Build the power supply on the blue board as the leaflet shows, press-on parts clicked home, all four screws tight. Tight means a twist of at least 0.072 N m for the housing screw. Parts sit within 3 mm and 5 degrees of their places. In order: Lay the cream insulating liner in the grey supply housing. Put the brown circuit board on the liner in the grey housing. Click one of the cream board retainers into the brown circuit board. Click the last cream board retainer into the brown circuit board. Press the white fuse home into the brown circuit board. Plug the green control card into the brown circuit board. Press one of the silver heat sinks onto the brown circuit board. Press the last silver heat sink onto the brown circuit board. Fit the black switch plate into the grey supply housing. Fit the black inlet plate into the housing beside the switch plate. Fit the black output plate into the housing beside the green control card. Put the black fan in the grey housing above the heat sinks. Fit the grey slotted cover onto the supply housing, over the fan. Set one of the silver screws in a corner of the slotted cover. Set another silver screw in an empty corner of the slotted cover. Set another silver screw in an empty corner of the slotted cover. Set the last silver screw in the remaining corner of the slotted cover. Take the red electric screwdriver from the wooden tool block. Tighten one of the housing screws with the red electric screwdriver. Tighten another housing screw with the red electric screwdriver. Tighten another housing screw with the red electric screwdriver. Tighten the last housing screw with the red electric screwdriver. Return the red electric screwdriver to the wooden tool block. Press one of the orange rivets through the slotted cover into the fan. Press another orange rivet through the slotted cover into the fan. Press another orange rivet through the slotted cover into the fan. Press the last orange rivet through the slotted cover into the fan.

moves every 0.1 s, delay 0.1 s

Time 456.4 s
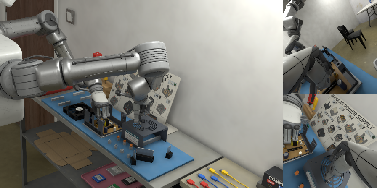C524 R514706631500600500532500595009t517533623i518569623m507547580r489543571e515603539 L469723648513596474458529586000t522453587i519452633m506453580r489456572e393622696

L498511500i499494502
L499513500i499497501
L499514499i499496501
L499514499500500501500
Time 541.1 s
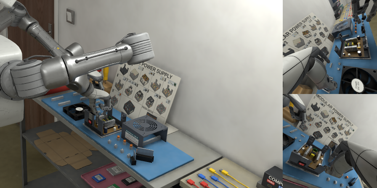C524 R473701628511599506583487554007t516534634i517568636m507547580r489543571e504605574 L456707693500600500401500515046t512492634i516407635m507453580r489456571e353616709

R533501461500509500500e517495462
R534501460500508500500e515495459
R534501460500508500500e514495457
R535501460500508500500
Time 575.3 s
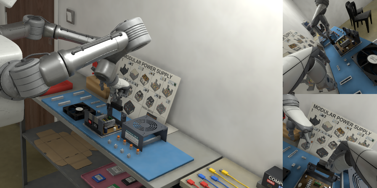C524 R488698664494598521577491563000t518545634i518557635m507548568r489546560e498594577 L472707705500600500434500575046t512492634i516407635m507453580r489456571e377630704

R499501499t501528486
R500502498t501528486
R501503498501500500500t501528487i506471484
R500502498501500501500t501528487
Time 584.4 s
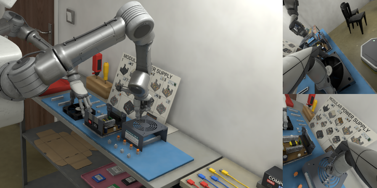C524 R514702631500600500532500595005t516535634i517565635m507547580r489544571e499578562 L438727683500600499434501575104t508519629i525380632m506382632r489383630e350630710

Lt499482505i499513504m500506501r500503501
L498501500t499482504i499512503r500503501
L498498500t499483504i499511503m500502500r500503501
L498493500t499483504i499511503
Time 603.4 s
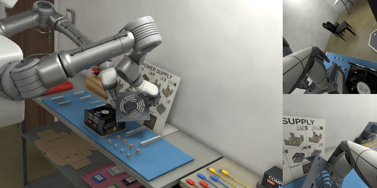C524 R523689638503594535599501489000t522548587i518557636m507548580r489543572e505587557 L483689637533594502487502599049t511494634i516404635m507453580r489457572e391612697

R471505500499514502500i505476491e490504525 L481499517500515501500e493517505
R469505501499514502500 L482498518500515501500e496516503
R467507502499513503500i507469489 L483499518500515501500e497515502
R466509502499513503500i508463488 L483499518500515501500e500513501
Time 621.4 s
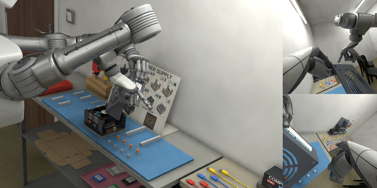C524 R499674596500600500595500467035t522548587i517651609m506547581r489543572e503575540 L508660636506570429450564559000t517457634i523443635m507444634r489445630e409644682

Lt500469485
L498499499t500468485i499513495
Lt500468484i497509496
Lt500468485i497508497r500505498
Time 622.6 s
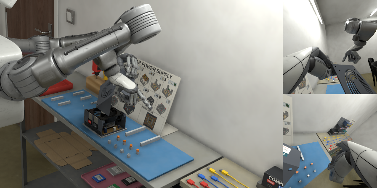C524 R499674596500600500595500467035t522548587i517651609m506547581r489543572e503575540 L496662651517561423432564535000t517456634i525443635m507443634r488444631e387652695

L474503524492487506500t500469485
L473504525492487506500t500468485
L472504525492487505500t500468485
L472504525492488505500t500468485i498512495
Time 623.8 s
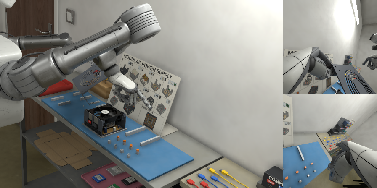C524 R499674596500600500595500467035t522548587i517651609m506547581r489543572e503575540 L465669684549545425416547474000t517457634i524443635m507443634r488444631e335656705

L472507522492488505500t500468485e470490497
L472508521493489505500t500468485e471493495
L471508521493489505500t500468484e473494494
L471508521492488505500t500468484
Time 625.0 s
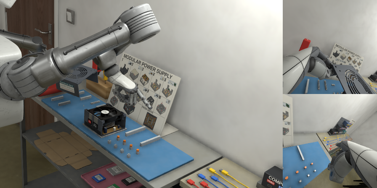C524 R498674596500600500595500467035t522548587i517651609m506547581r489543572e503575540 L432683713574539445436515424000t517457635i524443635m507443634r488444631e300639699

L487519504494491504500t499468485
L489522501494492504500t499468485
L492524499495492504500t499468485
L493525497495492504500t499468485e507497504
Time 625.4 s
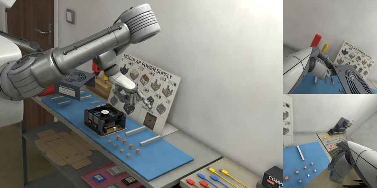C524 R499674596500600500595500467035t522548587i517651609m506547581r489543572e503575540 L427692715579539452446505416000t517457635i524443635m507443634r488444631e298635699

L494526496495492503500t499468485e510500505
L494527495495492503500t499468485
L495520496496494503500t499468485
L497509498t499468485i499510496
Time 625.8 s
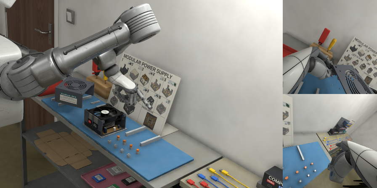C524 R498674596500600500595500467035t522548587i517651609m506547581r489543572e503575540 L425704714582540459456497410000t517457635i524443635m507443634r488444631e301635700

L499501498499499500500t499468485
Lt499468485
Lt499468484i498509496
Lt499468484
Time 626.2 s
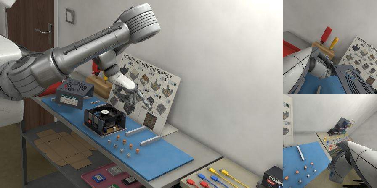C524 R498674596500600500595500467035t522548587i517651609m506547581r489543572e503575540 L424705714582541460458496409000t517457635i526443635m507443634r488444631e302635701

Lt499468484
Lt499468484
Lt499468484
L501498498499500499500t499468484r501505498
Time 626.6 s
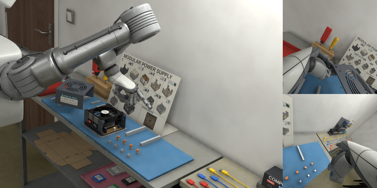C524 R499674596500600500595500467035t522548587i517651609m506547581r489543572e503575540 L424705714582541460458496409000t517457634i526443635m507443634r488444631e302635701

L502498498t499468484
Lt499468484
Lt499468484
Lt499468484r500504498
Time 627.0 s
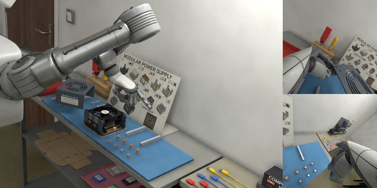C524 R499674596500600500595500467035t522548587i517651609m506547581r489543572e503575540 L425705714582540460458496409000t517456634i526443635m507443634r489444631e302635701

Lt499468484
L500503500499501499500t499468484
L499509503499503499500t499468484
L499514504499504499500t499468485
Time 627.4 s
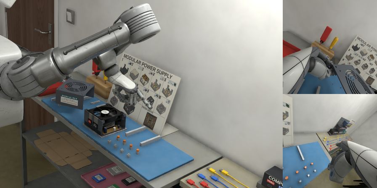C524 R499674596500600500595500467035t522548587i517651609m506547581r489543572e503575540 L425706715582540459457496410000t517456634i526443635m507443634r489444630e302636701

L499515504499503498500t499468484
L499515503499502498500t499468484r500504498
L498515501t499468484
L499514499t499468484
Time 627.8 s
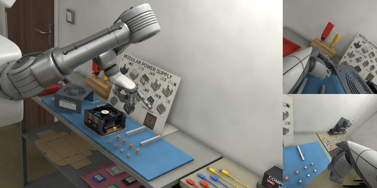C524 R498674596500600500595500467035t522548587i517651609m506547581r489543572e503575540 L425713717581538455453496412000t517456634i526443635m507443634r489444630e300647698

L500513498t499468484r500504498
L500510499t499468484
L500507499t499468484r500503498
L500503498t499469485i497510496r500503499
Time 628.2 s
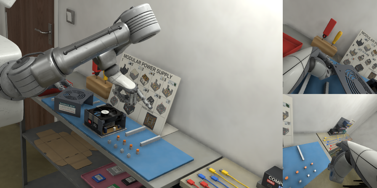C524 R499674596500600500595500467035t522548587i517651609m506547581r489543572e503575540 L425718717581538455453496412000t517456634i526443635m507443634r489444630e300654696

Lt499469485
Lt499469485i497511496
Lt499469485i498512495
L500499499t499472487i498511496m499507497
Lt499487495i499505498m499503498r500501499
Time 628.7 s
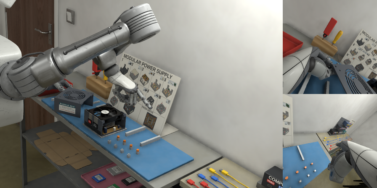C524 R498674596500600500595500467035t522548587i517651609m506547581r489543572e503575540 L425719717581538455453496412000t517456634i525442635m507443634r489443630e300655696

Lt500499500i499499500m501500500r500500499
Lt500501500m501499500r500499500
Li500499500r500499500
Lt500500499i500499500m500499500r500499500
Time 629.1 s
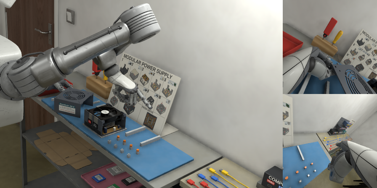C524 R498674596500600500595500467035t522548587i517651609m506547581r489543572e503575540 L425719717581538455453496412001t517458635i525441635m507442634r489443630e300655696

Lt500501499i500498500m500498500r500498500
Lt499506499i500494500m499494500r500494501
Lt498510499i500490500m499490500r500490501
Lt499509500m500491501r500490501
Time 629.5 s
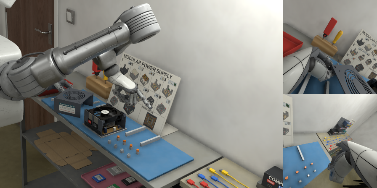C524 R498674596500600500595500467035t522548587i517651609m506547581r489543572e503575540 L425719717581538455453496412005t517460634i525439635m507439634r489440630e300655696

Lm500495501
Lt500501501
hold
hold
hold
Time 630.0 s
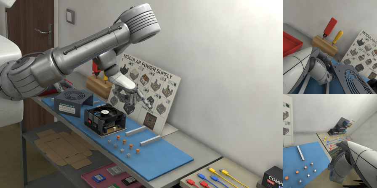C524 R498674596500600500595500467035t522548587i517651609m506547581r489543572e503575540 L425719717581538455453496412022t515468634i525430635m506430635r489430631e300655696

L493495502
L486492506
L482490508501501500500
L482490507
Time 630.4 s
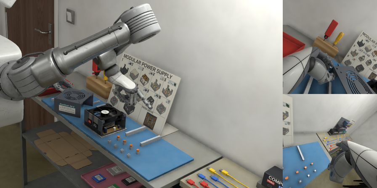C524 R499674596500600500595500467035t522548587i517651608m506547581r489543572e503575540 L421718719581538455453496412022t515468634i525430635m506430635r489430631e297655695

L483487507500500500500
L485482506
L489473505
L493465502
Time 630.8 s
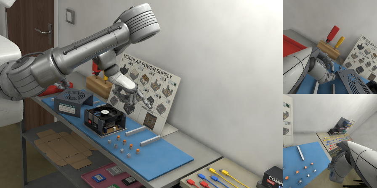C524 R498674596500600500595500467035t522548587i517651608m506547581r489543572e503575540 L414712722581538455453496412022t515468634i525430635m506430635r489430631e291654691

L495460501
L496461501
L498474500
L499490499
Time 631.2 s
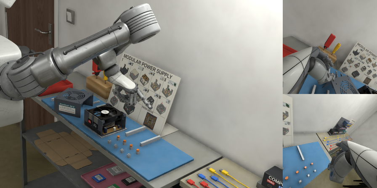C524 R499674596500600500595500467036t522548587i517651608m506547581r489543572e503575540 L412696724581538455453496412022t515468634i525430635m506430635r489430631e288639692

hold
hold
hold
hold
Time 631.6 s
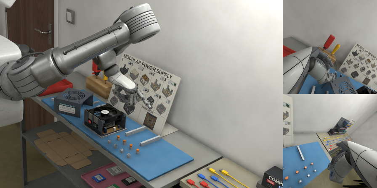C524 R498674596500600500595500467035t522548587i517651608m506547581r489543572e503575540 L412696724581538455452496412022t515468634i525430635m506430635r489430631e287638692

Lt499505501i499494502m500504497r500501500
Lt497517502i497480503m499516484r500512492
Lt495530501i496471502m499522466r500527471
Lt495533498i494469498m500515457r500525454
Lt496526497i494477496m501506463r500512456
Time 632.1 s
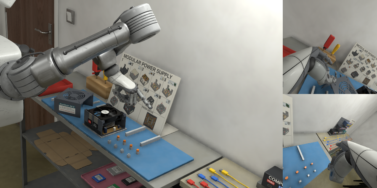C524 R498674596500600500595500467036t522548587i517651608m506547581r489543572e503575540 L412696724581538455452496412039t513484637i523411638m505447618r488445620e287638692

Lm501500481r501500473
Lm501500492r501500489
Lr501500494
Ri500502498 Lt500501500r500500496
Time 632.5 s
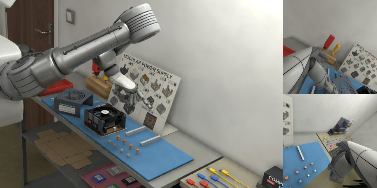C524 R498674596500600500595500467035t522548587i517652608m506547581r489543572e503575540 L412696724581538455452496412072t509509633i517388635m507452582r489457576e287638692

Rt500500508i500497503
Rt496492531i499484514
Rt490467546i499475520
Rt488448536i499466521
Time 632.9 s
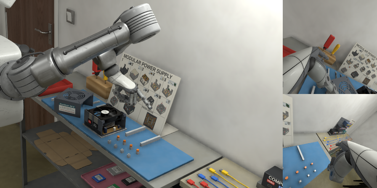C524 R498674596500600500595500467034t521548598i517647613m506547581r489543572e503575540 L412696724581538455452496412074t509510633i517388634m507453581r489457572e287638692

Rt491453516i500474514
Rt495471501i500485507
hold
Rt499495499
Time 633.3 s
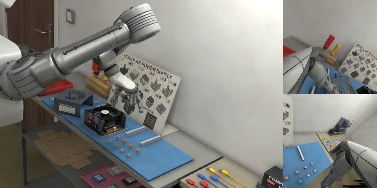C524 R498674596500600500595500467070t509495634i516613634m506547581r489543572e503575540 L412696724581538455452496412074t509510633i517388634m507453581r489457572e287638692

hold
Re506511498
Re513523493
Re517531491
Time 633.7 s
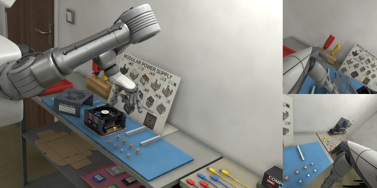C524 R498674596500600500595500467074t509490633i516611635m506547581r489543572e504576540 L412696724581538455452496412074t509510633i517388634m507453581r489457572e287638692

Re516533492
Re514533493
R491503506501500499500t501506501i500496501e509528508 L502498499502503501500t501495501i500503501
R476507520502500499500t502509501i500493501 L506498498505508502500t501491501i499507501
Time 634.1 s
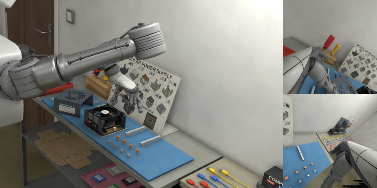C524 R499674596500600500595500467074t509490633i516611635m506547581r489543572e510589535 L412696724581538455452496412073t509510633i517388634m507453581r489457572e287638692

R464511532503500498500t502511500i500490500 L508499498508512503500t502489501i500510501e509515504
R460512537504500498500t502511500i500494499e486507560 L509500500509513504500t502490500i500510500e511515506
R460511536504500498500t502510500i500496498e482505557 L510498499509513504500t500499500i500501500
R461511534504500499500t502510500i500496499e479508554 L511497496508513504500t500496500i500505500m500500498r500500498
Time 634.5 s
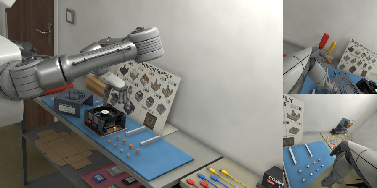C524 R487678608503600503594499467055t511502634i516599636m506547581r489543572e509595554 L415696723572546448440502420056t511498634i517399636m507453581r489457572e290643693

R461511533504500499500t502511500i500493500 L511497496509513503500t500500499i500501500m500501500r500500499
R461511533504500499500t502511500i500490500 L511497496509513503500t501497500i500503500
R461511534505500499500t502511500i500489500 L510498497509513504500t500501500m500500501r500500501
R462511535505500498500t502509500i500489500 L511498497509513504500t500495500i500506500m500500498r500500499
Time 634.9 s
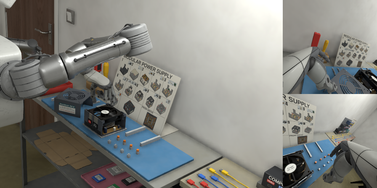C524 R471683624505600508594498467038t513515634i517592635m506547581r489543572e500599577 L419696722559555441426508433052t511496634i517402636m507453580r489457571e295649695

R462511534504500498500t501508500i499489500 L511498496508513504500t500499500i500499500m500499500r500500501
R461510534504500499500t501506500i500489500 L511498496508513504500t500501500i500499500
R461510534505500499500t501506500i500489500 L511498496509513504500t500501500i500499500m500500501r500500501
R461511534505500499500t501508500i500488500 L511498496509513504500
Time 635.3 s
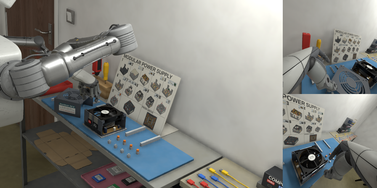C524 R455688640508599513594497466021t514525634i516578635m506547580r489543572e487605595 L423696721544565439414511450051t511495634i517403636m507453580r489457571e302651698

R461511534505500499500t501509500i500488500 L511497496509513504500
R462511534505500499500t501509501i500495500 L511497496509513503500t500499500
R462510534505500498500t500502501i500495500 L511498495509513503500
R462510535505500498500t500503500i500498500 L511498495509514504500
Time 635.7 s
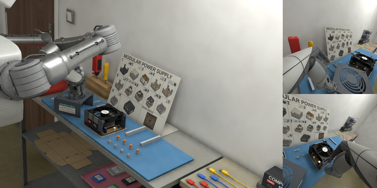C524 R440693656510598518594497465005t516535634i517565636m506547581r489543572e471611609 L427697720530575441406513469050t511495634i517404636m507453580r489457572e311653701

R465512531504500499500t500503499i500496499m500500499 L511498495509514504500
R472514525504499499500i500499500 L512498495509513504500
R482518516t500501500e476520509 L512498495509513504500
R492523507e491528504 L512498495509513504500
